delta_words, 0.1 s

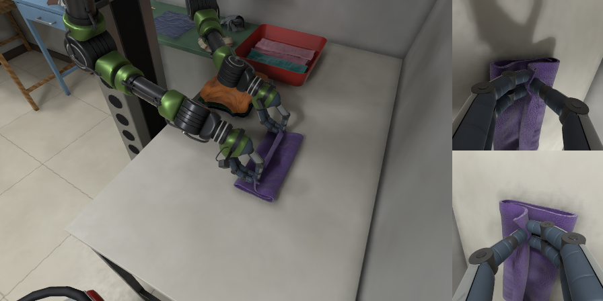R 78 609 435, 46 85 -24, -83 51 23, 0, tips 0 -8 147, 12 6 146, -12 7 147. L 174 609 628, 46 85 -24, 75 -52 -40, 0, tips 0 10 147, 12 -6 147, -12 -7 147. Base. Camera 659, 0 76 65, 100 0 0

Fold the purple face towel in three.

R left 6 down 10 away 3 tipright 1t500514494i500491497m500491497 L left 4 down 8 away 2 tipnear 1 tipright 1t500485493i500509496m500509496 B500500500
